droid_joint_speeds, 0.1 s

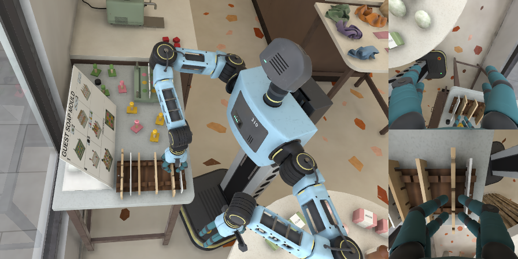R joints 101 23 -110 113 -86 72 105, 373 -31 940, 0 0 -100, -95 30 0, 17, tips 19 -16 131, 19 16 131, -19 17 131, -19 -17 131. L joints 95 84 -82 133 -81 99 46, 345 297 1049, 0 0 -100, 100 -5 0, 112, tips 19 66 131, 19 -66 131, -19 -66 131, -19 66 131. Torso joints 723. Base. Camera 691 454 2031, -35 -46 -81, -90 41 16

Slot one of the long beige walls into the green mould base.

[-0.10, -0.02, -0.10, -0.03, -0.14, -0.10, 0.03, 0.85, 0.000, 0.000, 0.000, 0.000, 0.000, 0.000, 0.000, 0.000, 0.000, 0.000, 0.000, 0.000, 0.00, 0.00, 0.00, 0.00, 0.00, 0.00, 0.00, 0.00, 0.000, 0.000, 0.000, 0.000, 0.000, 0.000, 0.000, 0.000, 0.000, 0.000, 0.000, 0.000, 0.000, 0.000, 0.000, 0.00]
